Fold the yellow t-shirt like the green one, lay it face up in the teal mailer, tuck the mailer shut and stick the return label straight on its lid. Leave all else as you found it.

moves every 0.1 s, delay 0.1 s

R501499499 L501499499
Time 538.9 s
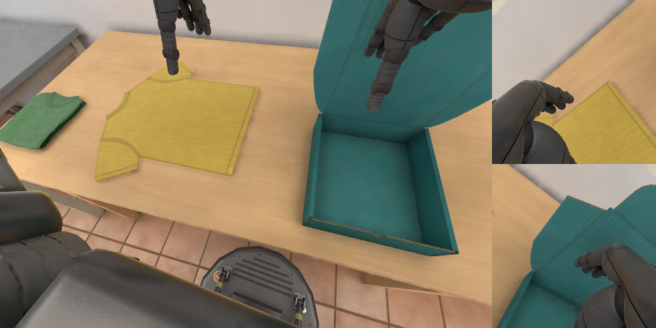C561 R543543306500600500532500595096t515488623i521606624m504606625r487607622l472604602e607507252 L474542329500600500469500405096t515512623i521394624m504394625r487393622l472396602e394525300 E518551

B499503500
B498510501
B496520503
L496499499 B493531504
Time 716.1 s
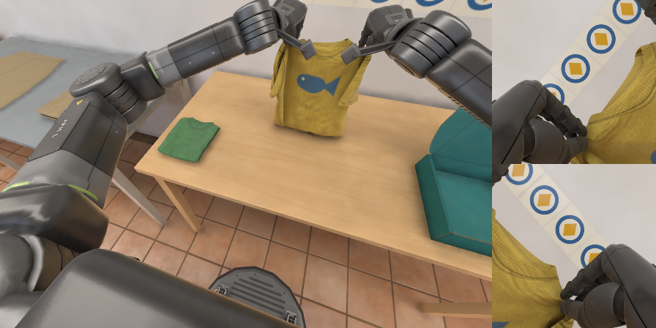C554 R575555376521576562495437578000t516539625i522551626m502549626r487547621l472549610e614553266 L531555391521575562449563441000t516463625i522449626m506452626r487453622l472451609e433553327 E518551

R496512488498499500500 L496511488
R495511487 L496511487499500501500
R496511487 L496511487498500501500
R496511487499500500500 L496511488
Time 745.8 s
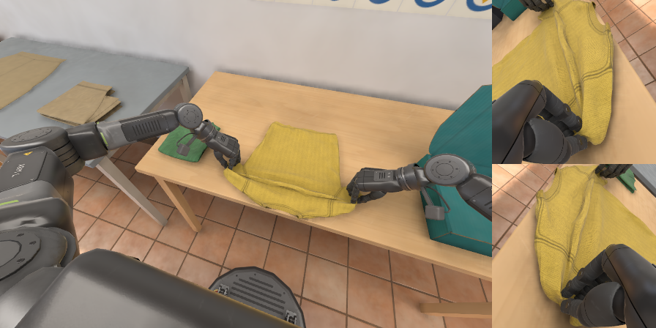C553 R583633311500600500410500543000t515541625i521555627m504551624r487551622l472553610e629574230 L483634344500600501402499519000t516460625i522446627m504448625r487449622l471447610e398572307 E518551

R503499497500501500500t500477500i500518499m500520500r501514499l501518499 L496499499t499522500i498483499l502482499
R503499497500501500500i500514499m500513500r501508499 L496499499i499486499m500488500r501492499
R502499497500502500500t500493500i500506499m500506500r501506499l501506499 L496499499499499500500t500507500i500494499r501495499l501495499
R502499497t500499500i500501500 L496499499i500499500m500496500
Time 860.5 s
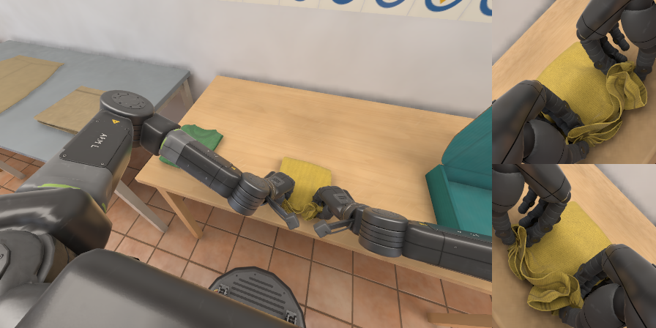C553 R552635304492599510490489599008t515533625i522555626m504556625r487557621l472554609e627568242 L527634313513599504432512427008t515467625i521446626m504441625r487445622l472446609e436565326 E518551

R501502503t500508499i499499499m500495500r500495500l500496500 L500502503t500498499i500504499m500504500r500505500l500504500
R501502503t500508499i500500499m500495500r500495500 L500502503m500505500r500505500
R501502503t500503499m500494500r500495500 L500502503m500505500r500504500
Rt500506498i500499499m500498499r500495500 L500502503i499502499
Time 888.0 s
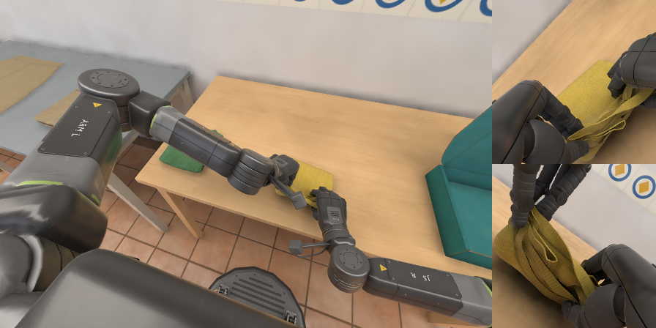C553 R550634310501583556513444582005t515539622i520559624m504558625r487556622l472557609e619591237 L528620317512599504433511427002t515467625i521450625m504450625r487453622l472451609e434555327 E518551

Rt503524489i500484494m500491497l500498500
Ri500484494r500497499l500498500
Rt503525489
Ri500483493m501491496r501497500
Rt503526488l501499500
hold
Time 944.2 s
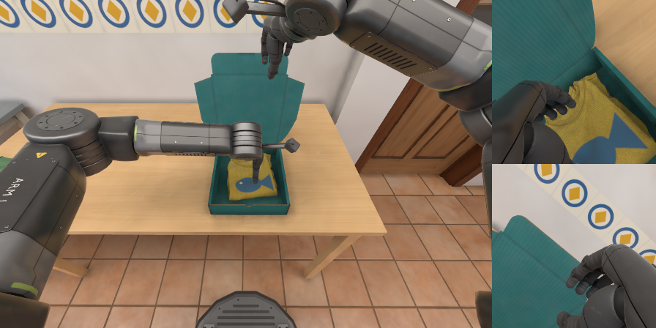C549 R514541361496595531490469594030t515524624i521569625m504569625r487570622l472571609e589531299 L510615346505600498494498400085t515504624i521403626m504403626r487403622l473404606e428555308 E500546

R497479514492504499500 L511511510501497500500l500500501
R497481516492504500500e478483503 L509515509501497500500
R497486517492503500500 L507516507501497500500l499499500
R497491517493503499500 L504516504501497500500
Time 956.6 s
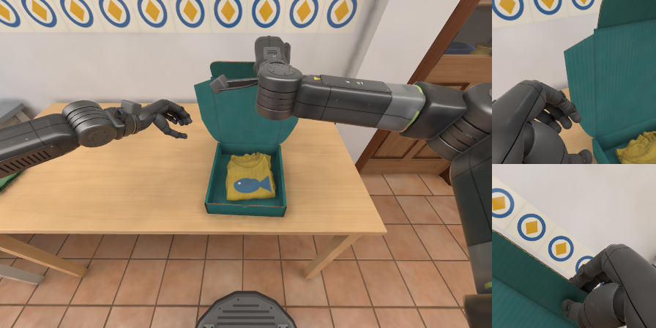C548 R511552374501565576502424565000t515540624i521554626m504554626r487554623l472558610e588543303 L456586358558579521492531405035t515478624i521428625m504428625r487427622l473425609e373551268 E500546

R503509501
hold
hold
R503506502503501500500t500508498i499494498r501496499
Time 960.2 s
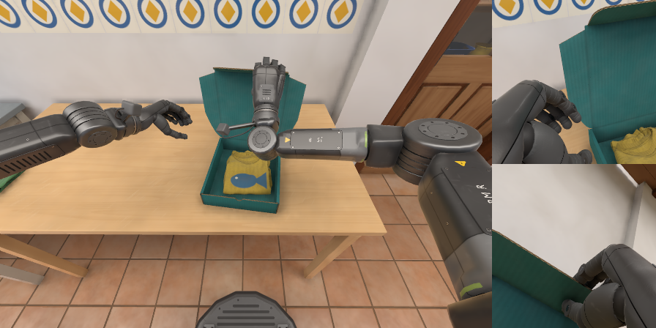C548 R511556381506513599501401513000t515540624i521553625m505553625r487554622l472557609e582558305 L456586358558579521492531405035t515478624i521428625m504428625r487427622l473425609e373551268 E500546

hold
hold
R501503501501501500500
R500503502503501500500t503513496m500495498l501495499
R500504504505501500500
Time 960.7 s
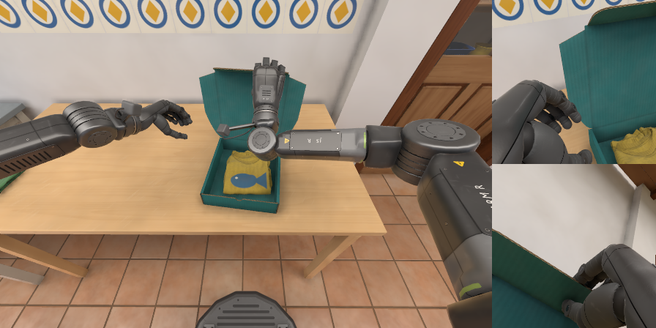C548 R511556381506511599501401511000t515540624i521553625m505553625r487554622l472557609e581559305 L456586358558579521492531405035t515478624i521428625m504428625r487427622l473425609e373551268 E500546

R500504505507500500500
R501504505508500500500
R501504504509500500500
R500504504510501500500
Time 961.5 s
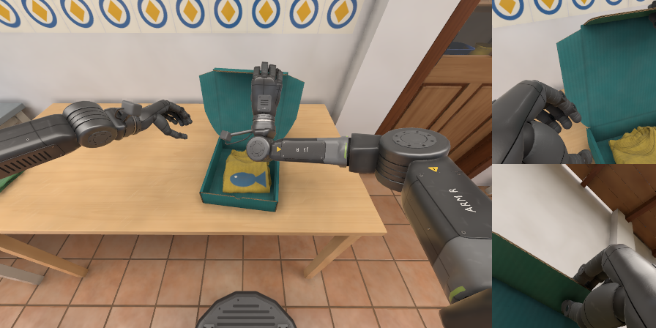C549 R511558384505486599499401486000t515539624i521553625m504553625r487554622l472557610e575565306 L456586358558579521492531405035t515478624i521428625m504428625r487427622l473425609e373551268 E500546

R502502502510501501500i500493498l501494498
R502502501510501501500
R502501500509500501500
R501501500508500501500
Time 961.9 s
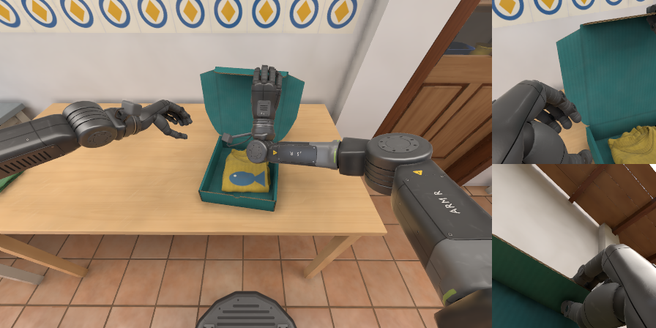C549 R511559385506473596498404473000t515538625i522552625m504552625r487553622l472556609e571568306 L456586358558579521492531405035t515478624i521428625m504428625r487427622l473425609e373551268 E500546

R502501500508500501500
R502501500506500501500
hold
Rt504515495i499494498m500497498 L501499499
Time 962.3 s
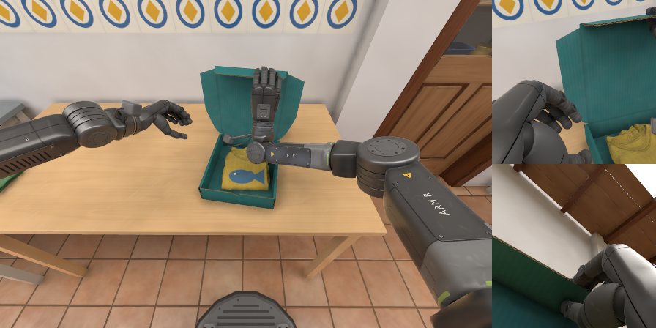C549 R511559385506467594498406467000t515538625i521552626m504552625r487553622l472556609e569570306 L456586358558579521492531405035t515478624i521428625m504428625r487427622l473425609e373551268 E500546

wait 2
R501498498499500501500t502508498i500497499m500498499r500499500l500497499
R501498497497500501500t499500500i501500500m500499500r500499500l500501500
R501497496495501502500t500499500i500501500m500501500r500501500
R501498496494501502500t500499500i500501500m500502500r500502500l500502500
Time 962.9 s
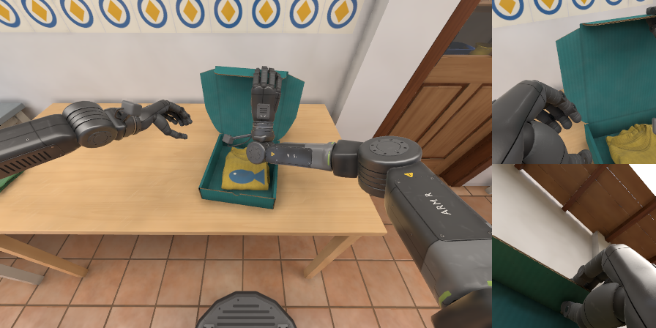C549 R511559385506470595498405470001t515537625i522553626m504553626r487554622l472558609e570569306 L456586358558579521492531405035t515478624i521428625m504428625r487427622l473425609e373551268 E500546

R502499496492501501500t500498500i500502500m500502500r500503500l499502500
R502499496492501501500t500497500i500502500m500503500r500503500l499502500
R502498495491501501500t500492500i500509499m500509500r501508499l499508500
R501498495491501501500t501488499i500515499m500511499r501510499l500512499
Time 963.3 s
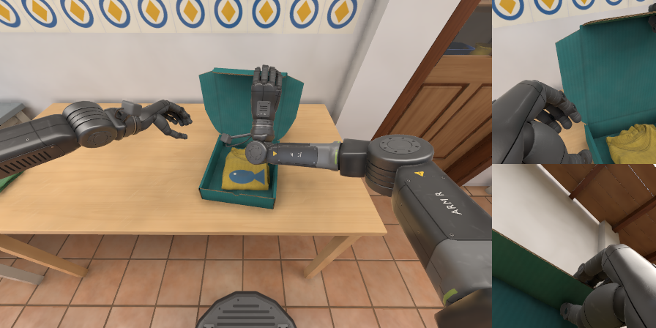C549 R511559384508481598499402481008t514534625i522557626m504557626r487558622l472562610e574567305 L456586358558579521492531405035t515478624i521428625m504428625r487427622l473425609e373551268 E500546

R501497495491501501500t500485499i499519498m500512499r501512499l500516499
R501497495491501501500t500490500i499512500m500512500r500510500l502512499e505493500
R501497495491501501500i499504500r500508500l501510499e505492500
R501497495491501501500i500500501l501505499
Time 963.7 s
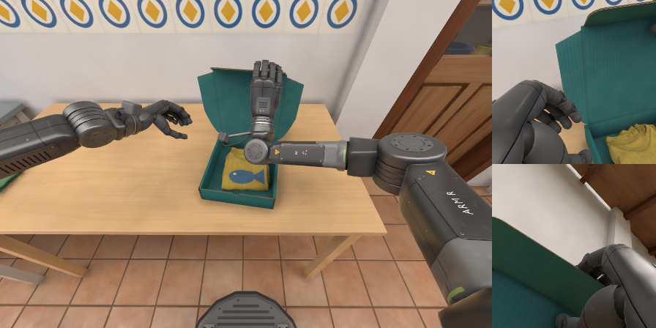C549 R511559382510495599500400495039t515520624i521575625m504572625r488572621l473580609e577565305 L456586358558579521492531405035t515478624i521428625m504428625r487427622l473425609e373551268 E500546

R501497495491501502500m500501500l500502499
R501496495491502501500i500499500l499496501
R501497496492502501500l499494501
R501497496493501501500
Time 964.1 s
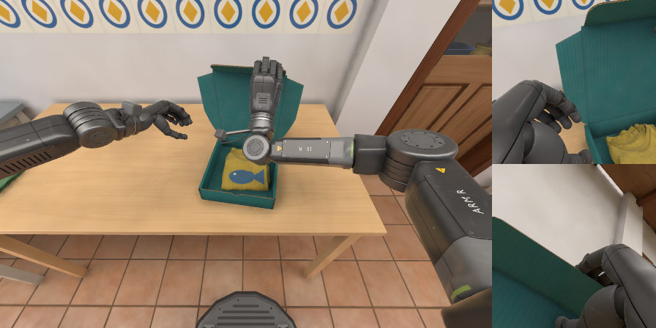C548 R511559380512508599502400508041t515519625i521575625m504575625r488575621l473581608e579564305 L456586358558579521492531405035t515478624i521428625m504428625r487427622l473425609e373552268 E500546

R501498496494500501500
R501498497495500500500l500498501
Rl500498501
hold
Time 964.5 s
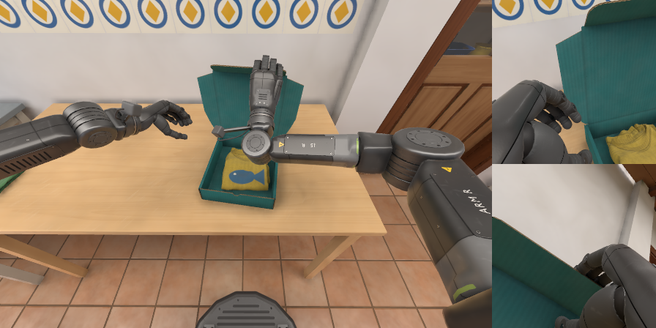C548 R511558380512516598502401516041t515519625i521574625m504574625r488575621l473578609e580563305 L456586358558579521492531405035t515478624i521428625m504428625r487427622l473425609e373551268 E500546

Rl500498500
R501499499500500501500
hold
hold
R500500498502501500500
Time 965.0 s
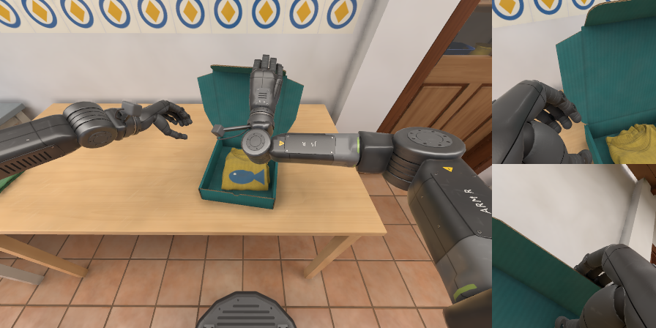C548 R511558380512517598503401517041t515519625i521574625m504574625r488575621l473576609e580563305 L456586358558579521492531405035t515478624i521428625m504428625r487427622l473425609e373552268 E500546

R499500497504501499500
R498500496505501499500l500499499
R498500496506501499500
R497500497507501500500e492501502
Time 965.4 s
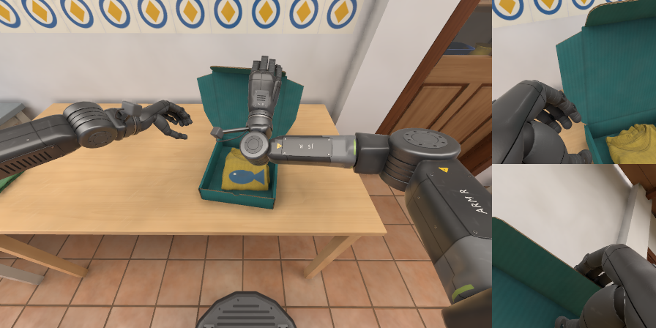C548 R510559379514511598502401511041t515519625i521574625m504574625r488575621l472576609e578564305 L456586358558579521492531405035t515478624i521428625m504428625r487427622l473425609e373552268 E500546

R497500497507501500500
R498500498508501499500
R499501498508501499500
R499501498508501499500
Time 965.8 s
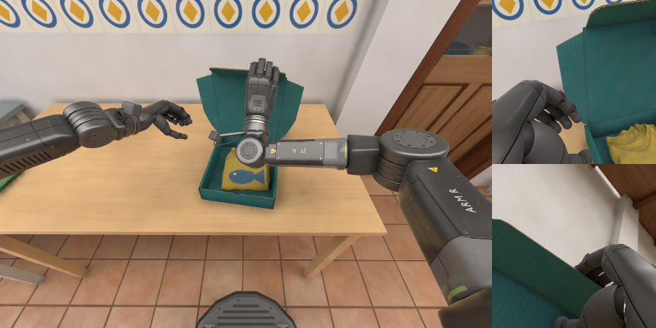C549 R509558378515501599501400500041t515519625i521574625m504574625r488575621l472576608e575565306 L456586358558579521492531405035t515478624i521428625m504428625r487427622l473425609e373551268 E500546

R499501498508501499500
R500501499509502499500l500499501
R500502500509501499500
R500505501508500499500l501500501
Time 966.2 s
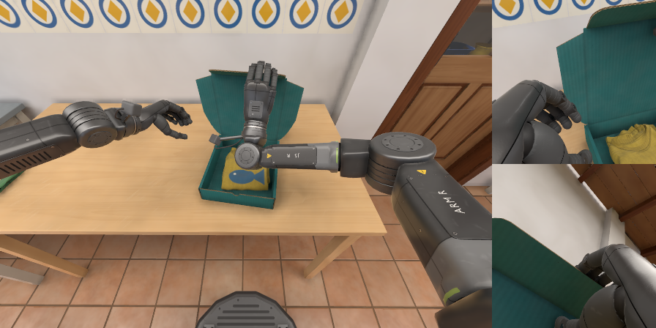C549 R508559378517488598499401488041t515519625i521574625m504574625r488575621l472577609e571568306 L456586358558579521492531405035t515478624i521428625m504428625r487427622l473425609e373551268 E500546

R502507501507500499500
R502508501503500499500e497512498
R501508501498500500500e500513497
R501508501496500501500
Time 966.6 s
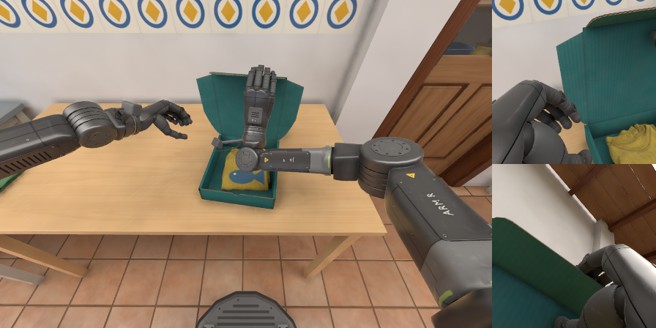C549 R508562379517482597497402482041t515519625i521574625m504574625r488575621l472579610e570572305 L456586358558579521492531405035t515478624i521428625m504428625r487427622l473425609e373551268 E500546

R501507501496500501500
Rl501497500
hold
Rl501497500
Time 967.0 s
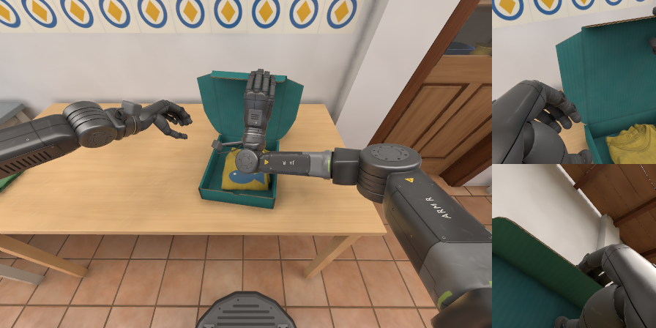C548 R508564379517486598498401486041t515519625i521575625m504575625r488576621l472578609e570573305 L456586358558579521492531405035t515478624i521428625m504428625r487427622l473425609e373551268 E500546

Rl501496500
R501501499m500499500
R501501498498500501500l501496499
R501501497497500501500r499499500
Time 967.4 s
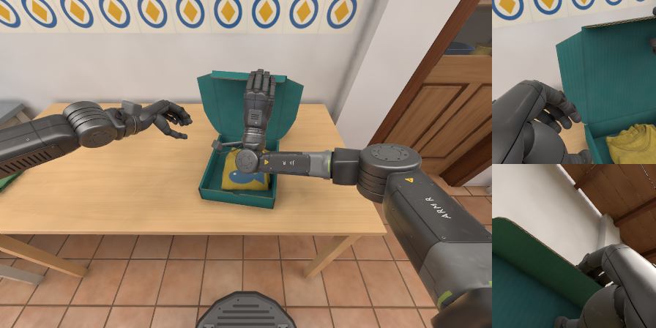C548 R508564379517486598498401486041t515519625i521575625m504575625r488576621l473577609e570573305 L456586358558579521492531405035t515478624i521428625m504428625r487427622l473425609e373551268 E500546

R501501496496500501500
R501502496495500501500
R501503496495500501500r500499500
R501504497495500501500i500499501
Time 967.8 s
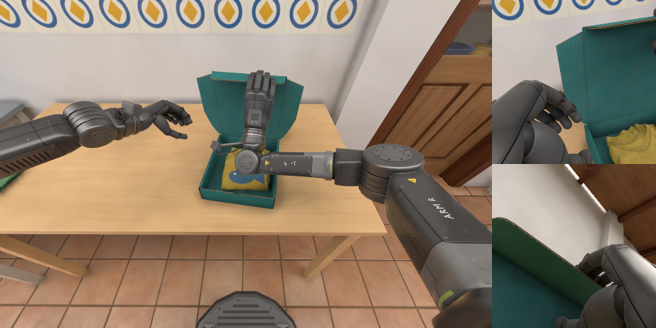C548 R508565378517492598499400492042t515519625i521575625m504575625r487576622l473576608e572573305 L456586358558579521492531405035t515478624i521428625m504428625r487427622l473425609e373551268 E500546

R501505497494501501500r501498500
R501505498494501501500i500497500l500498501
R501505498494500502500m500497500l500498501
R501506498495500501500i500496499l500499501
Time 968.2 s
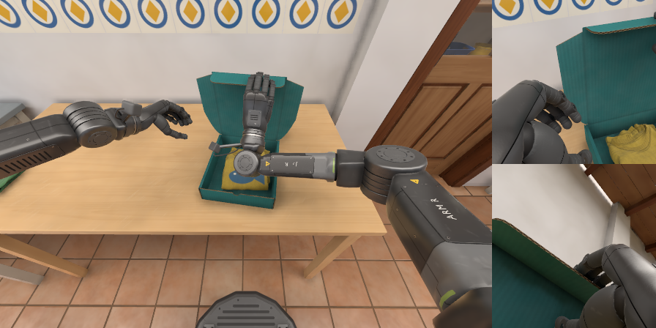C548 R508566377517499598500400499043t515519625i521577626m504577626r488576622l473575609e573573305 L456586358558579521492531405035t515478624i521428625m504428625r487427622l473425609e373551268 E500546

R501506499495500501500i500495499m500495499r500497500
R501506500496500501500i500494499r500496500l500501500
R501505500497500501500m500494499l500502500
Ri500493499m500494499r500496499
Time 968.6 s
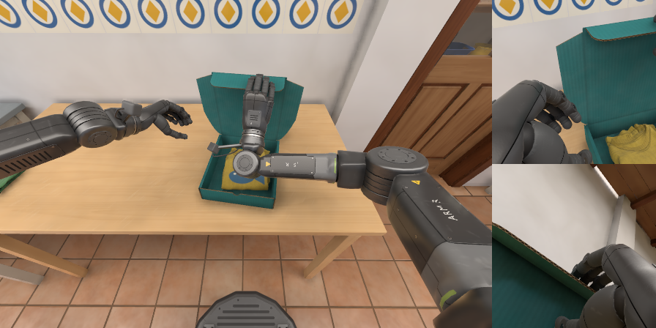C548 R508568377517504598501400504043t515519625i521577626m504577626r487576622l473575610e573574304 L456586358558579521492531405035t515478624i521428625m504428625r487427622l473425609e373552268 E500546

Rm500493499
Ri500493499m500493498
Ri500493499
hold
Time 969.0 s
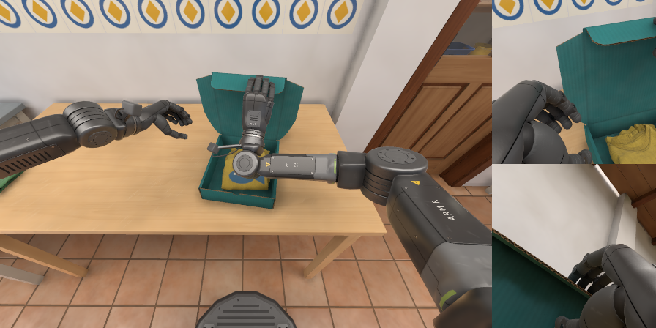C548 R508568377517504598502400504042t515519625i521575625m504575625r487574622l473576610e573574304 L456586358558579521492531405035t515478624i521428625m504428625r487427622l473425609e373552268 E500546

Ri500493499m500494499
Rr501499500
R502503501
R502504501
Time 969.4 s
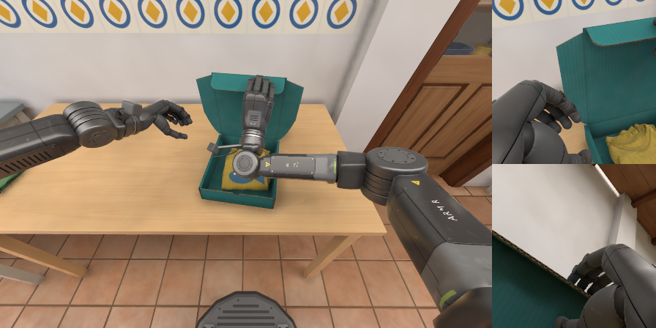C548 R508568377517504598502400504041t515519625i521575625m504575625r488574622l473576610e573574304 L456586358558579521492531405035t515478624i521428625m504428625r487427622l473425609e373551268 E500546

R502505502m500493498
R502506503
R502507504
R502507504r499500500
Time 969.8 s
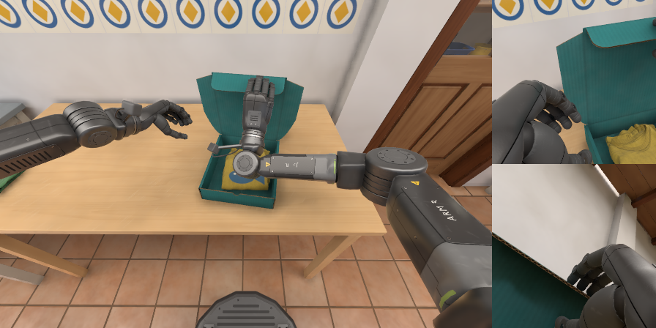C548 R508569377517504598502400504042t515519625i521575625m504575625r488574622l473576610e573575304 L456586358558579521492531405035t515478624i521428625m504428625r487427622l473425609e373551268 E500546

R502507503
Ri499493499r500501500
Rr500501500
Ri500496499r500501500
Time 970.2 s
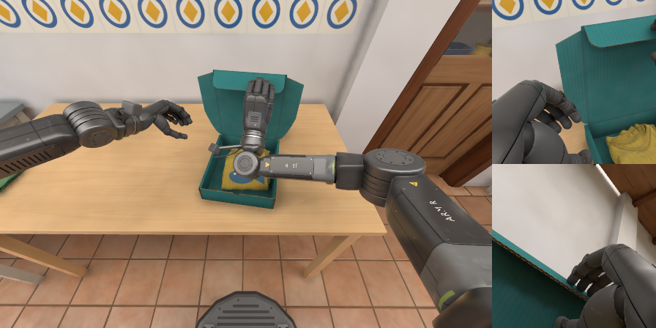C548 R508570378517505598501400505039t515519625i521572625m504572625r488574622l473576610e573575304 L456586358558579521492531405035t515478624i521428625m504428625r487427622l473425609e373551268 E500546

Rm501496499
Ri500498500
hold
Ri500499500m500497500
Rm500498500
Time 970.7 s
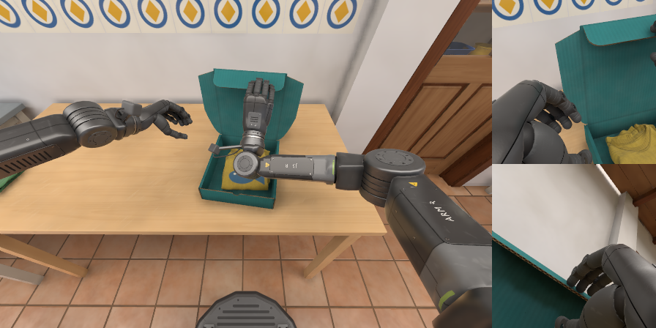C548 R508570378517505598502400505038t515519625i521572625m504572625r487575622l473576610e572575304 L456586358558579521492531405035t515478624i521428625m504428625r487427622l473425609e373551268 E500546

Rt500501500 Lt500502500i500498500m500498500r500498500l500498500
R502497499i500499500
R502494498e501494502
R501491498m500498500
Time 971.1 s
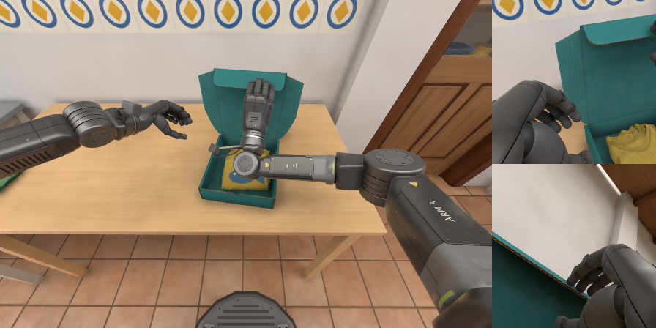C548 R508570378517505598502400505038t515519625i521573625m504573625r487575622l473576610e573574304 L456586358558579521492531405038t515480624i521427625m504426625r487426622l473424609e373551268 E500546

R501491497i500499500
R502490497m499499500
R502489496i500500499m499499499
R501489495
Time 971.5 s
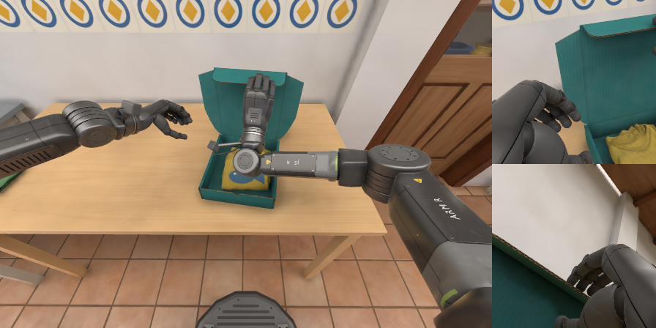C549 R508566377517505598502400505038t515520625i521573625m504573626r487575622l473576610e574572304 L456586358558579521492531405039t515480624i521426625m504426625r487426622l473424609e373551268 E500546

R501490494m500500499
R501491493
R501492492i500501501
R501493491499499501500
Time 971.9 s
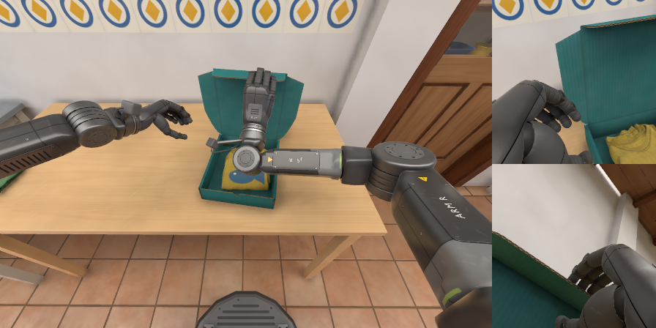C549 R508563375517506598501400506039t515520625i521573625m504573625r487575622l473576610e575571304 L456586358558579521492531405039t515480624i521426625m504426625r487426622l473424609e373551268 E500546

R502494490497499503500
R504495487496498504500m500500501e506497499
R505497484495498505500e508498498
R507496480495497506500e511499497
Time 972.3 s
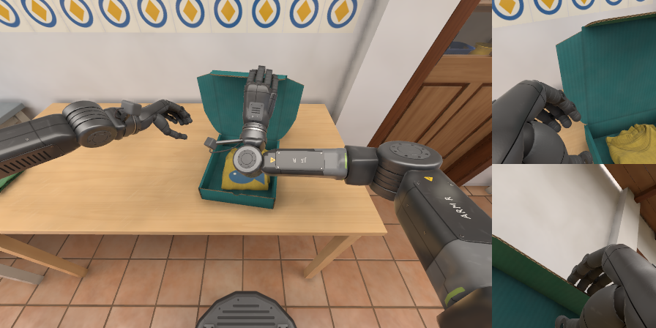C549 R509561371515511598505401510040t515520625i521574626m504574625r487575622l473576610e578570304 L456586358558579521492531405039t515480624i521426625m504426625r487426622l473424609e373551267 E500546

R509497478494497506500
R512496478494497506500
R512496479494497506500m500501500
R513497481494498507500
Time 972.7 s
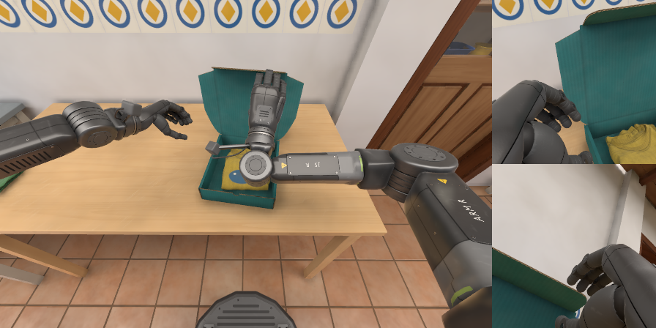C549 R512560362509520597513403519039t515520625i521574626m504574626r487575622l473576610e584571302 L456586358558579521492531405039t515480624i521426625m504426625r487426622l473424609e373551268 E500546

R514498484494498507500
R515498489493497507500e517498494 L500499500500499499500
R517497494492496508500 L500498501499499498500
R518497498491495510500 L498497504497499497500
